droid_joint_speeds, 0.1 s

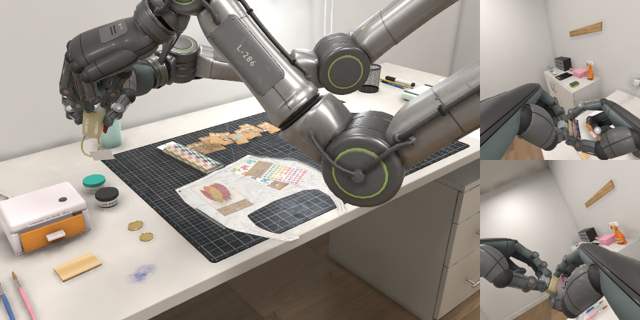R joints 47 1 55 76 -48 -4, 826 67 329, -6 93 -37, 96 16 24, 28, tips 18 29 148, 28 74 149, 8 75 149, -12 51 67, -26 50 61. L joints 44 -7 93 -17 -86 48, 806 85 362, 33 -30 -90, -85 -51 -14, 8, tips 18 -41 148, 28 -68 149, 7 -67 149, -12 -51 67, -26 -49 61. Torso joints 852. Camera 456 776 611, 15 -88 -44, -99 -16 -2

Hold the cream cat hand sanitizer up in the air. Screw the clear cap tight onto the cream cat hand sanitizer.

[0.00, 0.00, 0.00, 0.00, 0.00, 0.00, 0.88, 0.000, 0.000, 0.000, 0.000, 0.000, 0.000, 0.000, 0.000, 0.000, 0.000, 0.000, 0.000, 0.000, 0.000, 0.000, -0.15, 0.37, 0.06, 1.24, 0.56, -1.43, 1.00, 0.000, 0.000, 0.000, 0.000, 0.000, 0.000, 0.000, 0.000, 0.000, 0.000, 0.000, 0.000, 0.000, 0.000, 0.000, 0.000]
